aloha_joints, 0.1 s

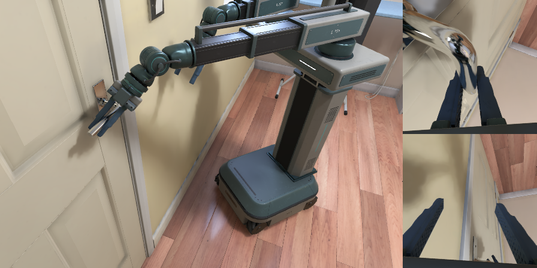R joints -16 20 20 0 -55 0, 608 -14 1073, 56 16 -81, -26 96 0, 80. L joints 2 171 171 -6 -40 55, 973 224 1113, 76 10 -64, -55 62 -56, 18. Torso joints 778. Camera 1001 853 1602, -37 -66 -65, -89 45 4
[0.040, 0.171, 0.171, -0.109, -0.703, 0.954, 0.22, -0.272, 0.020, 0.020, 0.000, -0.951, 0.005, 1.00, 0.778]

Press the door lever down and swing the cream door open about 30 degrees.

[0.051, 0.174, 0.174, -0.029, -0.751, 0.958, 0.00, -0.272, 0.020, 0.020, 0.000, -0.952, 0.005, 1.00, 0.778]
